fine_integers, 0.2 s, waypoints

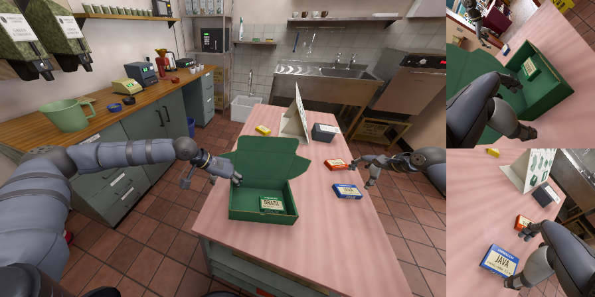R 644 -435 122, -1 0 -100, 99 14 -1, 80, tips 15 -1 125, 24 94 125, 6 94 125, -10 40 66, -21 39 59. L 482 91 129, 22 -6 -97, -11 99 -9, 79, tips 15 0 125, 24 -94 126, 6 -94 125, -10 -41 66, -22 -39 59. Base. Camera 133 19 598, 75 17 -64, 23 -97 0
64379,-43477,12190,-20528,-23712,54,8033,1456,-114,12467,2395,9417,12530,621,9421,12533,-1013,4008,6596,-2127,3927,5927,48154,9090,12886,-1736,29185,-1128,7936,1470,36,12482,2353,-9395,12562,593,-9405,12548,-1034,-4063,6644,-2154,-3855,5910,0,0,0

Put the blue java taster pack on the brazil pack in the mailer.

64609,-43968,8152,-20549,-23724,38,7984,1461,-106,12469,2392,9432,12529,617,9435,12534,-1023,4034,6547,-2108,3972,5908,48150,9105,12872,-1735,29187,-1126,7948,1474,34,12485,2379,-9415,12560,584,-9415,12550,-1037,-4066,6616,-2109,-3862,5887,-2,0,-3
